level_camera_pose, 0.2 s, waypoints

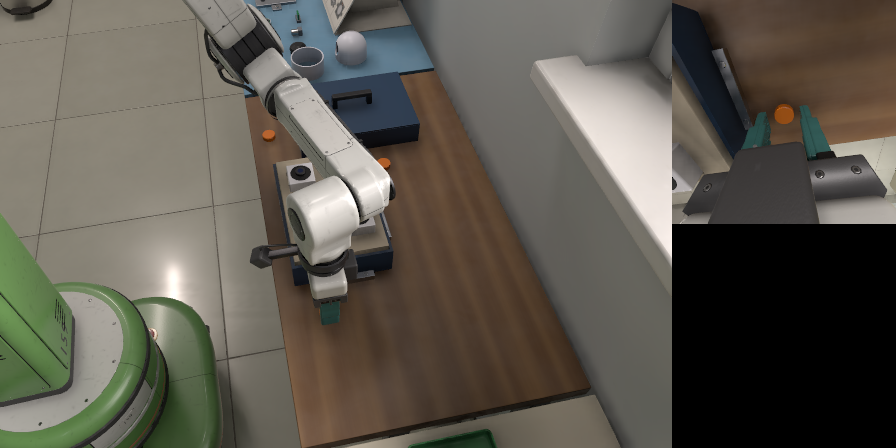R -31 806 477, 0 100 0, 20 0 -98, 40. Base. Camera 832, -2 78 62, 100 2 0
R492701369500600500520500402040 B500500500

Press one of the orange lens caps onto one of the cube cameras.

R492703369
